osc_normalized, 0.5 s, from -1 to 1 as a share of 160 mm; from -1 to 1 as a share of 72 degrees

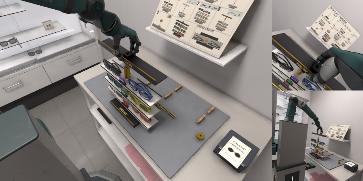R 83 -471 375, 3 0 -100, -3 -100 0, 40, tips 16 18 124, 22 73 125, 4 74 125. Base. Camera -344 -157 712, 54 -45 -71, -66 -75 -3

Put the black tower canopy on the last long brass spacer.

[0.000, 0.000, 0.000, 0.000, 0.000, 0.000, 0.47, 0.000, 0.000, 0.000, 0.000, 0.000, 0.000, 0.000, 0.000, 0.000, 0.176, 0.000, -0.001]
